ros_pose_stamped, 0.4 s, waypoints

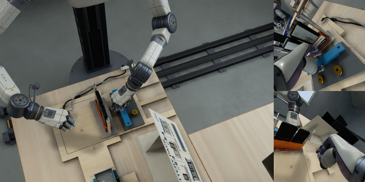R 593 -277 175, 25 39 -88, 47 75 47, 0, tips 21 45 80, 17 48 124, 6 44 74, -10 40 66, -23 39 60. L 533 -48 56, 21 0 -98, 0 100 0, 22, tips 15 -27 124, 24 -64 125, 7 -64 126, -10 -40 58, -21 -40 53. Camera 1143 -249 1340, -45 20 -87, 37 93 2
right_pose: {position: {x: 0.5926, y: -0.2769, z: 0.1750}, orientation: {x: 0.271, y: 0.932, z: 0.230, w: 0.069}}
right_gripper: {position: 0.0000}
right_thumb: {thumb_x: 0.0207, thumb_y: 0.0445, thumb_z: 0.0801}
right_index: {index_x: 0.0172, index_y: 0.0481, index_z: 0.1243}
right_middle: {middle_x: 0.0061, middle_y: 0.0436, middle_z: 0.0745}
right_ring: {ring_x: -0.0098, ring_y: 0.0400, ring_z: 0.0664}
right_little: {little_x: -0.0227, little_y: 0.0388, little_z: 0.0598}
left_pose: {position: {x: 0.5325, y: -0.0484, z: 0.0557}, orientation: {x: 0.000, y: 0.994, z: 0.000, w: 0.107}}
left_gripper: {position: 0.0220}
left_thumb: {thumb_x: 0.0153, thumb_y: -0.0270, thumb_z: 0.1244}
left_index: {index_x: 0.0243, index_y: -0.0638, index_z: 0.1252}
left_middle: {middle_x: 0.0068, middle_y: -0.0641, middle_z: 0.1256}
left_ring: {ring_x: -0.0096, ring_y: -0.0399, ring_z: 0.0584}
left_little: {little_x: -0.0212, little_y: -0.0397, little_z: 0.0530}

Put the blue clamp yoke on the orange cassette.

right_pose: {position: {x: 0.5922, y: -0.2768, z: 0.1749}, orientation: {x: 0.270, y: 0.932, z: 0.230, w: 0.069}}
right_thumb: {thumb_x: 0.0210, thumb_y: 0.0448, thumb_z: 0.0804}
right_index: {index_x: 0.0176, index_y: 0.0484, index_z: 0.1249}
right_middle: {middle_x: 0.0062, middle_y: 0.0436, middle_z: 0.0749}
right_ring: {ring_x: -0.0098, ring_y: 0.0397, ring_z: 0.0666}
right_little: {little_x: -0.0226, little_y: 0.0388, little_z: 0.0597}
left_pose: {position: {x: 0.5323, y: -0.0482, z: 0.1361}, orientation: {x: 0.000, y: 0.994, z: 0.000, w: 0.107}}
left_gripper: {position: 0.0076}
left_thumb: {thumb_x: 0.0171, thumb_y: -0.0448, thumb_z: 0.1194}
left_index: {index_x: 0.0229, index_y: -0.0555, index_z: 0.1226}
left_middle: {middle_x: 0.0062, middle_y: -0.0569, middle_z: 0.1228}
left_ring: {ring_x: -0.0097, ring_y: -0.0410, ring_z: 0.0575}
left_little: {little_x: -0.0212, little_y: -0.0406, little_z: 0.0519}
